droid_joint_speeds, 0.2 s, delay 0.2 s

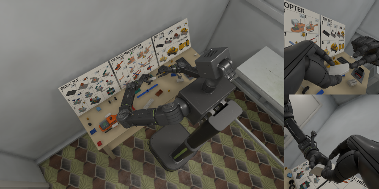R joints 5 30 -27 101 129 -43 -93, 433 -31 235, 23 84 -49, 21 45 87, 16, tips 13 20 104, 13 59 105, 5 36 63, -8 34 56, -18 33 50. L joints 45 42 -75 88 -31 34 152, 455 19 210, -47 -81 -35, -85 52 -7, 13, tips 13 -20 104, 13 -55 105, 6 -37 53, -8 -34 48, -18 -34 44. Torso joints 868. Base. Camera -92 565 1404, 35 -30 -89, -61 -79 2

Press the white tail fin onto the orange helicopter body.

[0.00, 0.00, 0.00, 0.00, 0.00, 0.00, 0.00, 0.81, 0.000, 0.000, 0.000, 0.000, 0.000, 0.000, 0.000, 0.000, 0.000, 0.000, 0.000, 0.000, 0.000, 0.000, 0.000, 0.00, 0.00, 0.00, 0.00, 0.00, 0.00, 0.00, 1.00, 0.000, 0.000, 0.000, 0.000, 0.000, 0.000, 0.000, 0.000, 0.000, 0.000, 0.000, 0.000, 0.000, 0.000, 0.000, 0.000, 0.000, 0.000, 0.00]
